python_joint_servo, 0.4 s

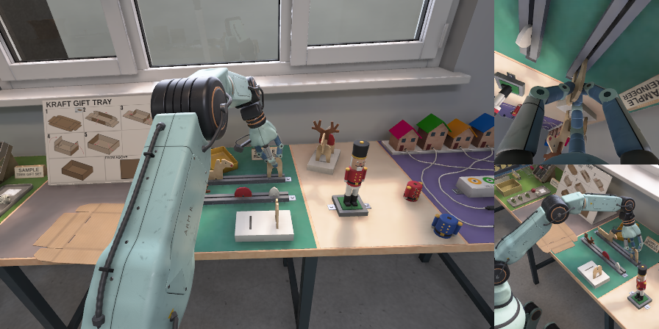R joints 19 38 58 -16 67 -6, 593 -284 72, -3 -34 -94, 99 -11 1, 0, tips 0 -11 146, 5 4 146, -5 4 144. Torso joints 61. Base. Camera -144 -137 537, 84 -6 -53, -11 -99 -5
arm.servo_j([0.332, 0.669, 1.012, -0.287, 1.172, -0.101])
arm.gripper.move(0.000)
arm.move_thumb(0.000, -0.011, 0.146)
arm.move_index(0.005, 0.004, 0.146)
arm.move_middle(-0.005, 0.004, 0.144)
torso.move(0.061)
base.move(0.000, 0.000, 0.000)

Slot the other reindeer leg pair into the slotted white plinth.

arm.servo_j([0.339, 0.572, 1.091, -0.274, 1.147, -0.229])
arm.gripper.move(0.030)
arm.move_thumb(0.000, 0.015, 0.129)
arm.move_index(-0.023, -0.014, 0.118)
arm.move_middle(0.022, -0.013, 0.119)
